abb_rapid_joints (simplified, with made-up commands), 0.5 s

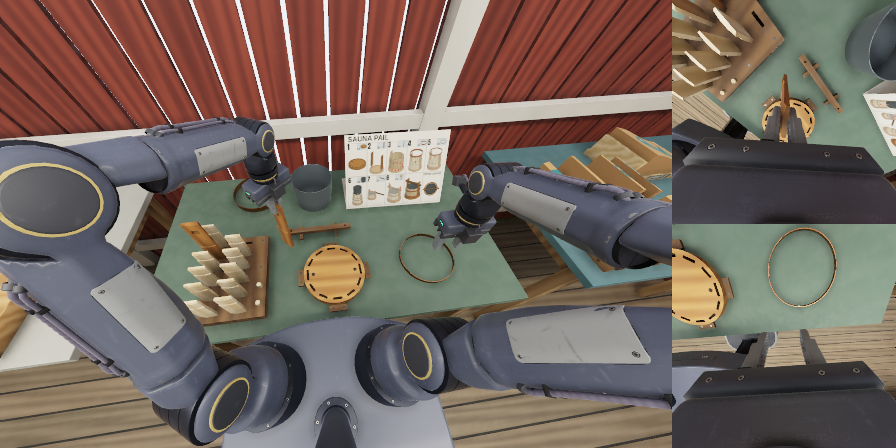R joints 0 -6 -15 122 -24 61 -4, 298 -337 259, 0 0 -100, 0 -100 0, 45. L joints -25 28 -6 92 -18 67 72, 462 105 280, 0 0 -100, 70 -72 0, 9. Torso joints 528. Base. Camera 44 -10 771, 57 -7 -82, -13 -99 0
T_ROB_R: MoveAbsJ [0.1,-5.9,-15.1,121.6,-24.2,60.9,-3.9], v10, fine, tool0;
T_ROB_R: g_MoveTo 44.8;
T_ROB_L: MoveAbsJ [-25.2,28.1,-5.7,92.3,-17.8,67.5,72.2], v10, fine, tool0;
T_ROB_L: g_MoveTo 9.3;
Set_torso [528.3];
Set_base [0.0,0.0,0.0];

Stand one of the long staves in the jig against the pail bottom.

T_ROB_R: MoveAbsJ [0.1,-5.9,-15.0,121.7,-24.2,61.0,-3.9], v10, fine, tool0;
T_ROB_L: MoveAbsJ [-28.0,22.3,4.4,110.4,-21.4,60.0,48.1], v300, fine, tool0;
T_ROB_L: g_MoveTo 0.0;
